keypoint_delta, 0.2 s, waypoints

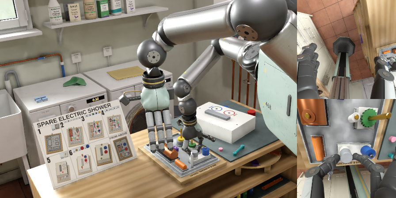R 154 816 1328, 12 99 9, 79 -14 60, 28, tips 0 -24 144, 23 103 129, 0 22 147, -23 102 130. L -6 464 862, 0 100 0, -15 0 99, 126, tips 0 76 145, 23 -74 147, 0 -74 147, -23 -74 147. Base. Camera 903, -2 38 92, 100 6 0

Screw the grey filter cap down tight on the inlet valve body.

R500500500513498510487502490t500507498i500495505m500488496r500496504 L500500500500500500500500500 B500500500
